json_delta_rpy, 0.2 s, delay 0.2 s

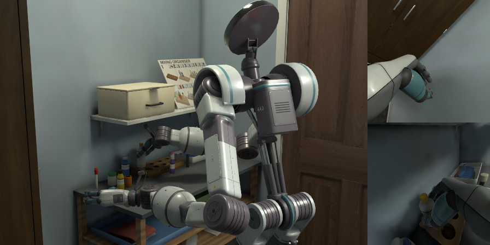R 786 198 114, 54 48 -70, 68 -74 2, 41, tips 22 27 153, 30 88 154, 6 88 155. L 333 614 98, 91 38 -18, 37 -93 -9, 22, tips 21 -37 154, 30 -80 155, 6 -79 155. Base. Camera -1296 1068 718, 86 -47 -19, -48 -88 0

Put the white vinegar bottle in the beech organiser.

{"right": {"position": {"x": -1.1, "y": -0.3, "z": -2.3}, "grip": 0.21}}
